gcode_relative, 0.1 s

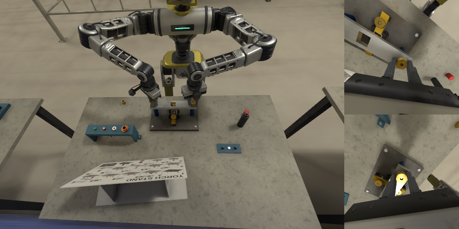R 416 -156 143, 0 0 -100, -72 -70 0, 29. L 416 54 142, 0 0 -100, -34 94 0, 29. Base. Camera 915 9 800, -54 -8 -84, -4 100 -7

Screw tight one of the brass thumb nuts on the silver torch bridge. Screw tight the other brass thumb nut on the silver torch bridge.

T1 G91 G1 X0.0 Y0.3 Z-0.3 A-0.1 B0.0 C-12.9 S0.4
T2 G91 G1 X0.0 Y0.0 Z0.0 A0.0 B0.0 C-12.9 S0.4
